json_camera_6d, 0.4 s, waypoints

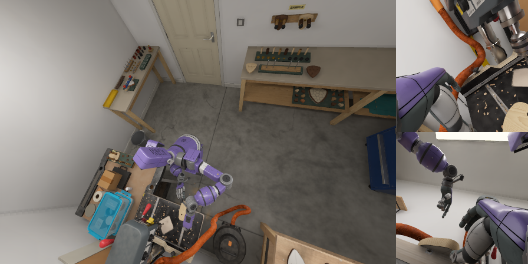R -137 593 1282, 22 88 -42, -21 -37 -90, 50, tips 15 14 124, 21 79 125, 4 80 125, -12 80 122. L -67 667 1042, 13 60 79, 34 -78 53, 56, tips 15 2 125, 15 -95 125, 6 -43 75, -10 -40 66. Base. Camera 1553, -21 -37 -90
{"right": {"position": [-0.137, 0.593, 1.282], "rotation": [0.951, -0.292, -0.103, -0.212, -0.374, -0.903], "gripper": 0.050, "thumb": [0.015, 0.014, 0.124], "index": [0.021, 0.079, 0.125], "middle": [0.004, 0.080, 0.125], "ring": [-0.012, 0.080, 0.122]}, "left": {"position": [-0.067, 0.667, 1.042], "rotation": [-0.932, -0.197, 0.303, 0.337, -0.778, 0.530], "gripper": 0.056, "thumb": [0.015, 0.002, 0.125], "index": [0.015, -0.095, 0.125], "middle": [0.006, -0.043, 0.075], "ring": [-0.010, -0.040, 0.066]}, "base": [0.000, 0.000, 0.000]}

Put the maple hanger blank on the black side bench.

{"right": {"position": [-0.129, 0.623, 1.268], "rotation": [0.950, -0.294, -0.103, -0.213, -0.374, -0.903], "gripper": 0.045, "thumb": [0.015, 0.019, 0.124], "index": [0.021, 0.077, 0.125], "middle": [0.004, 0.079, 0.125], "ring": [-0.012, 0.077, 0.122]}, "left": {"position": [-0.067, 0.667, 1.042], "rotation": [-0.932, -0.197, 0.303, 0.337, -0.778, 0.530], "gripper": 0.056, "thumb": [0.015, 0.002, 0.125], "index": [0.014, -0.095, 0.125], "middle": [0.006, -0.043, 0.075], "ring": [-0.010, -0.040, 0.066]}, "base": [0.000, 0.000, 0.000]}
